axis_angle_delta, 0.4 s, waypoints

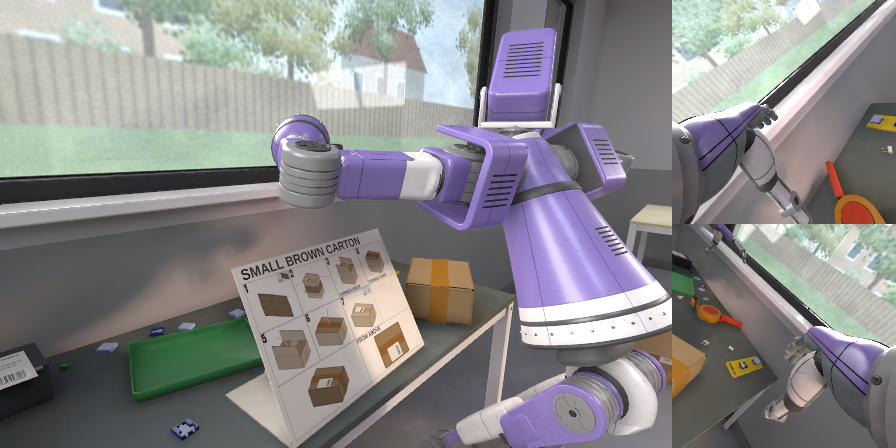R 470 -291 341, 18 19 -97, 68 68 26, 78, tips 15 0 125, 21 94 126, 4 94 126, -12 94 122. L 511 326 343, 33 -9 -94, -91 24 -34, 96, tips 15 31 112, 21 -124 112, 4 -125 113, -12 -125 110. Base. Camera -435 773 477, 84 -50 -22, -51 -86 2

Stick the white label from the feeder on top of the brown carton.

right position: 0.0 0.0 0.0; thumb: 0.0 0.0 0.0; middle: 0.0 0.0 0.0; ring: 0.0 0.0 0.0
left position: 0.1 0.0 0.0; thumb: -0.1 0.1 0.0; index: 0.0 0.0 0.0; middle: 0.0 0.0 0.0; ring: 0.0 0.0 0.0
base: -1.0 3.3 1.6
